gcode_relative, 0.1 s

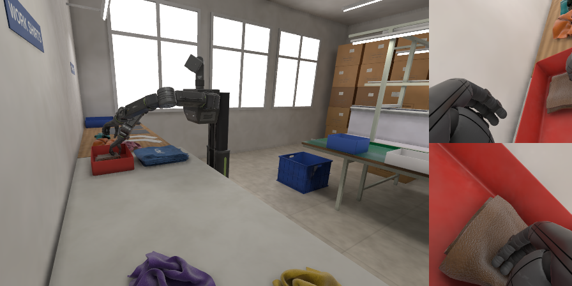R 606 -284 36, -6 0 -100, 100 0 -6, 23, tips 13 22 104, 17 57 105, 3 57 105, -11 56 102, -23 57 92. L 639 -52 233, 17 -19 -97, -63 74 -26, 40, tips 13 -13 104, 18 -66 105, 3 -66 105, -11 -66 102, -23 -68 92. Base. Camera 711 1370 514, -48 -84 -24, -87 49 3

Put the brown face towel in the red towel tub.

T1 G91 G1 X-3.4 Y0.1 Z2.1 A-0.2 B1.0 C0.0 S26.5
T1 M100 (thumb) -0.6 2.3 -0.1
T1 M100 (index) 0.0 -1.6 -0.1
T1 M100 (middle) 0.4 -1.3 -0.2
T2 G91 G1 X0.0 Y0.0 Z0.0 A0.0 B0.0 C0.0 S40.1
